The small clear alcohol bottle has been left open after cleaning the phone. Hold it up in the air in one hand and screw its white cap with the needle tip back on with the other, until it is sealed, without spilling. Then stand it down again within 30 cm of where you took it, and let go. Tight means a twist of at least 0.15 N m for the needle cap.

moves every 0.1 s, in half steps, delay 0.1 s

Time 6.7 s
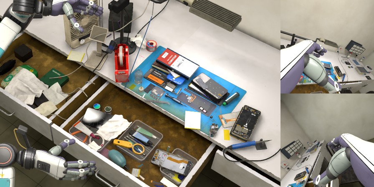C550 R476794440578529556561486422093t515490622i521603619m504605623r487605619l472601598e415830366 L476759550579539453448503415093t515510622i521397619m504395623r487394619l472399598e401803599

hold
Lm500501500
Li498500500m500515501r500508502l500502501
Li496500500m500539494r500536501l501519507
Li495500500m501558477r501558485l504543503
Lm502552466r503562465l509561482
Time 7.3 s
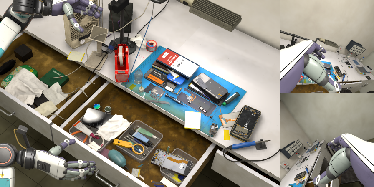C550 R476794440578529556561486422093t515490622i521603619m504605623r487605619l472601598e415830366 L476759550579539453448503415086t515510622i519397619m504421622r487416622l472409603e401803599

Lm502531470r504540462l509549468
Li499500500r503517471l507527470
Lm501503493l503508483
hold
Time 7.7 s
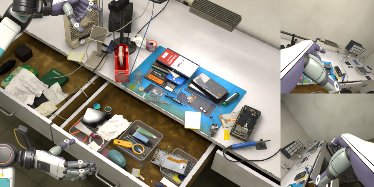C550 R476794440578529556561486422093t515490622i521603619m504605623r487605619l472601598e415830366 L476759550579539453448503415065t515510622i516397619m506463589r491468583l481466575e401803599

Lr500501497
Ll501500499e509508497
Ll501500499
L498498499e516512495
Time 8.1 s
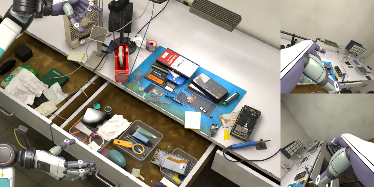C550 R476794440578529556561486422093t515490622i521603619m504605623r487605619l472601598e415830366 L476759550579539453448503414065t515510622i516397619m507463587r491469579l481468571e402804599

Le522514492
Le522512491
Le522514491
R502498501 L504506501500498500500t500497500i500502501
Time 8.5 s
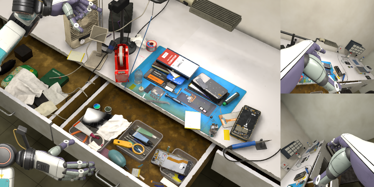C550 R475794440578529556561486422093t515490622i521603619m504605623r487605619l472601598e415830366 L476759549579539453448503415065t515510622i516397619m507463587r491469579l482468571e406806598

R502500501 L514526503501492503500t500494500i500505502
L522548505501484504500t500491500i500508502
L529568508500478506500t500490500i499510503
L538582506499474508500t500489500i499510502
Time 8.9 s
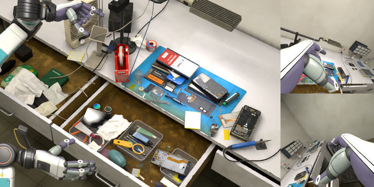C550 R476794441578529556562486422093t515490622i521603619m504605623r487605619l472601598e415830366 L479766551582540460456502410055t515503622i516403620m507463587r491469579l482468571e408810596

L545588504499474508500t500489500
R498498499 L542590506501472509500t500489500i500507501
L541590510501472509500t500491500i500508501
L541590510501472509500t500493500i500511501
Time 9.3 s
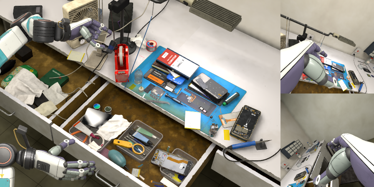C550 R476794440578529556561486422093t515490622i521603619m504605623r487605619l472601598e415830366 L489786553586546478475500403037t515490622i515413622m507463587r491469579l482468571e408814596

L543590510499472508500i500509501
L544588508499470508500t500496500
R500500500 L542590506501472511500t500496500i500506500e549556460
L542590506501472511500t500494500e543554460
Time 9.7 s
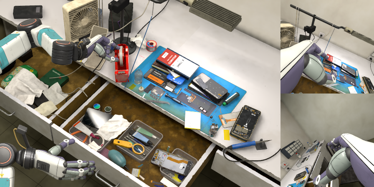C550 R476794440578529556561486422093t515490622i521603619m504605623r487605619l472601598e415830366 L499807556586552496496498400026t515484622i515423623m507463587r491469579l482468571e414818592

L542590508501472509500t500494500i500504500e537552458
L542592508501472509500t500497499i501511499m500501499r500500498l501500499e534542461
L539592511500472506500t500502500i500501500m500501500r500500499l501500500e530512474
L533592515501472504500t500499500e527496482
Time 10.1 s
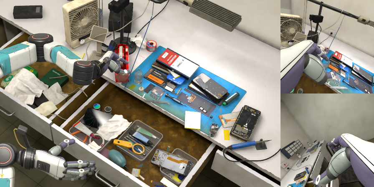C550 R476794440578529556561486422093t515490622i521603619m504605623r487605619l472601598e415830366 L508827559581557514518500402015t515478622i516431623m507464587r491469578l482468570e423828584

L527588520499474502500e520510479
R500498500 L521586520499476502500e514536471
L515578518499478502500m500499500
L512566515500482500500
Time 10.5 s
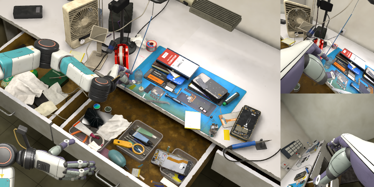C550 R476794440578529556561486422093t515490622i521603619m504605623r487605619l472601598e415830366 L514847563575559530537500407016t515477622i515428623m507464587r491469578l482468571e427832579

L511550512500486500500e503534473
L507536511500490500500e499532477
L503516505e500518487
L499504502500498500500
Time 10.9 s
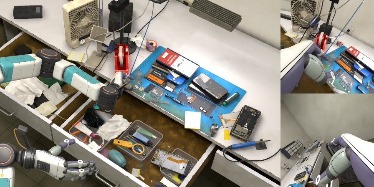C550 R476794440578529556561486422093t515490622i521603619m504605623r487605619l472601598e415830366 L516857566572559537546500411017t515477622i515428623m507463587r491469578l482468571e428839573

L498498499
hold
hold
L506492515500488500500t500498500i500502500e501542465
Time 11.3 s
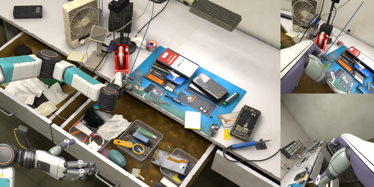C550 R476794440578529556561486422093t515490622i521603619m504605623r487605619l472601598e415830366 L516857566572559537546500411017t515477622i515428623m507463587r491469578l482468571e428840572

L508488534500476500500e499586420
L504498546500468500500e506572418
L502500549500468500500e516534438
L508500547500476500500e518512458
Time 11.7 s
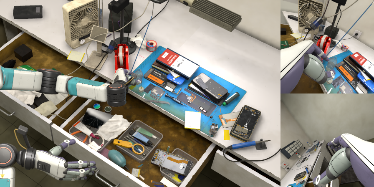C550 R476794440578529556561486422093t515490622i521603619m504605623r487605619l472601598e415830366 L517856574564559549561499421014t515476622i515430623m507463587r491469578l482468571e430852560

R498498499 L514506540502486501500e515506469
L514508534503492499500e508506477
L510508527e504508482
R498500499 L506504513e502506488
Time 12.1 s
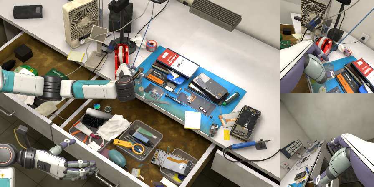C550 R476794440578529556561486422093t515490622i521603619m504605623r487605619l472601598e415830366 L519857583559559556569500428014t515475622i515430623m507463587r491469578l482468571e433854553

L504502501
hold
hold
L500500500t499498500i500505500
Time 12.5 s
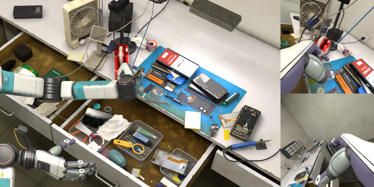C550 R476794440578529556561486422093t515490622i521603619m504605623r487605619l472601598e415830366 L520858584559559556569500427014t515475622i515430623m507463587r491469578l482468571e433855551

R498498499 L499500502t500495500i501508499e501506492
Lt500495500
L501500503t500495500
R502500501 L501500504500500500500t500495500i499500500
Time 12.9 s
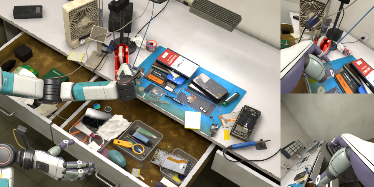C550 R476794440578529556561486422093t515490622i521603619m504605623r487605619l472601598e415830366 L520858584559559555568500427006t515471622i516437622m507463587r491469578l482468571e433855550

R499498502 Lt500495500i500499500
Lt500495500
Lt500495500i500501500
R498500499 Lt500495500i500499500
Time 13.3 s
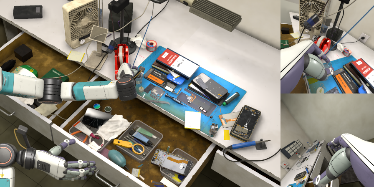C550 R476794440578529556561486422093t515490622i521603619m504605623r487605619l472601598e415830366 L520858584559559555568500427001t515466622i516436622m507463587r491469578l482468571e433855550

Lt500498499i500498500
Lt501491497i501506499m500501498r500501498l501500498
Lt501486494i502513497m500502496r500501496l501501496
Lt501485495i502514497m500502496l502501496
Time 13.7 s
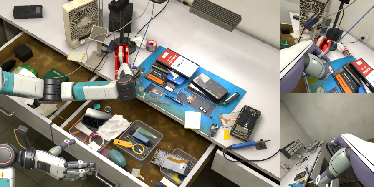C550 R476794440578529556561486422093t515490622i521603619m504605623r487605619l472601598e415830366 L520858584559559555568500427000t516462622i516435623m507464586r491469577l482468570e433855550

Lm500502496r500501496l502501496
L500498500m500502496r500501496l502500496
Lm500502496r500501496l501501496
Lm500501496r500501496l501501496
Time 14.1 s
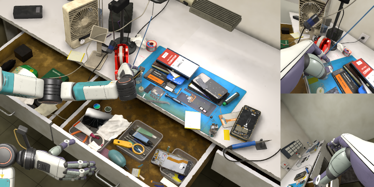C550 R476794440578529556561486422093t515490622i521603619m504605623r487605619l472601598e415830366 L520858584559559555568500427000t515461622i516435623m507466582r492470573l483469564e433855550

Lm500501496r500501496l501501496
Li501514497m500501496r500501496
Lm500501496r500501496
Lm500501496r500501496l500499499
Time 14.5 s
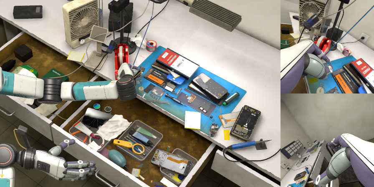C550 R476794440578529556561486422093t515490622i521603619m504605623r487605619l472601598e415830366 L520858584559559555568500427000t515462622i515436622m506467578r492471569l484470559e433855550

R501500503t500501500i500499501m500498500r500498500l500499501 L500496500t501485494i502514497m500501496r500500496l500499499
R511508516502496501500t500505500i500496501m500495500r500495500l500497502 L501474498m500501496l500499499e507500485
R525518534501492503500t500508500i500492502m500492500r500492500l500494503 L499452489500502500500t502484494m500501496r500500497l500499499e512504470
R536530550503486505500t500511500i500490503m500490500r500490500l500492504 L496442467500514500500e503518459
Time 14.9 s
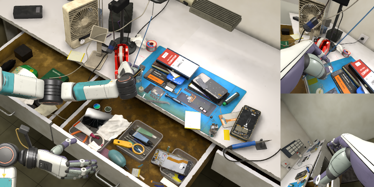C550 R478795443576529558563487423093t515493622i521601620m504602623r488602620l472600600e415831367 L520854584559559555568500427000t515462622i516437622m507468573r492472566l483469557e434855549

R543536561503484505500t500511500i500494502m500489500r500489500l501492504 L492444449500526500500m500500497r500499497e491530453
R547538566503482505500t500511500i500494502m500488500r500489500l501493503 L491458444498532499500e484532459
R549538567505482504500t500511500i500493501m500488500r500489500l501493503 L496472450496536499500e481524481
R551540568505482504500t500509500i500491501m500490500r500490500l500492503 L501482458494536500500
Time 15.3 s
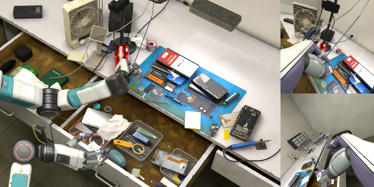C550 R487803457567531567572491432069t515506622i521592622m504588623r488589620l472590604e419835374 L519844573569559541552499415000t515463623i516437622m507468570r492471564l483469556e433860540

R551540570504482506500t500507500m500495500r500496500l500496501e517514537 L506488464492534499500
R551542570504482506500i500494500m500497500r500497500l500496501e519508538 L509494467490534499500
R551540568504482506500t500498500i500495500e520508540 L509496467487534500500
R551540568504482506500t500499500e520508542 L509494467487534500500
